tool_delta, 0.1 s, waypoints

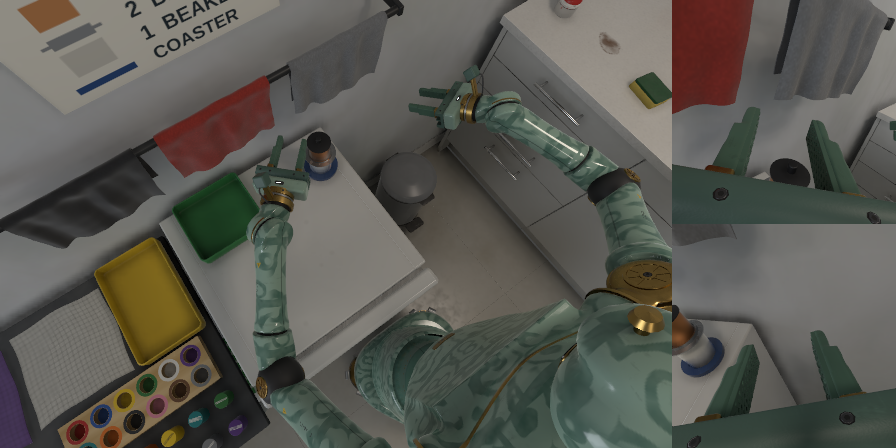R 215 761 576, -77 42 48, 54 3 84, 46. L -94 689 406, 17 1 99, 99 -1 -17, 42. Base. Camera 1795, 0 95 31, 100 0 0

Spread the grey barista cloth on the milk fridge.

R519494511510511498500 L499501509499496501500 B500501500
